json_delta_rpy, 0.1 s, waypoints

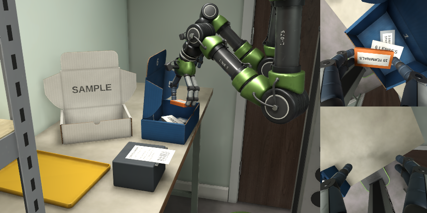R 422 -214 964, 17 -12 -98, -41 -91 4, 100, tips 0 -59 145, 12 58 147, -12 57 147. L 367 113 917, 1 24 -97, 76 -63 -15, 82, tips 0 50 145, 12 -50 147, -12 -50 147. Base. Camera 94 1165 1279, 30 -89 -33, -95 -32 0

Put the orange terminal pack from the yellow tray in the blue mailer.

{"right": {"position": {"x": -0.7, "y": 0.8, "z": 0.5}, "rotation": {"roll": -0.4, "pitch": -0.3, "yaw": -0.1}, "thumb": {"thumb_x": 0.0, "thumb_y": -0.1, "thumb_z": 0.8}, "index": {"index_x": 0.0, "index_y": -0.1, "index_z": 0.0}, "middle": {"middle_x": 0.0, "middle_y": -0.1, "middle_z": 0.1}}, "left": {"position": {"x": 32.4, "y": -12.5, "z": -39.2}, "rotation": {"roll": -6.9, "pitch": -3.6, "yaw": -0.4}, "grip": 0.54, "thumb": {"thumb_x": 0.0, "thumb_y": -7.5, "thumb_z": 0.2}, "index": {"index_x": 0.0, "index_y": 8.3, "index_z": 0.1}, "middle": {"middle_x": 0.0, "middle_y": 8.0, "middle_z": 0.4}}, "base": {"forward": -0.1, "left": -0.1, "turn_left": 0.0}}
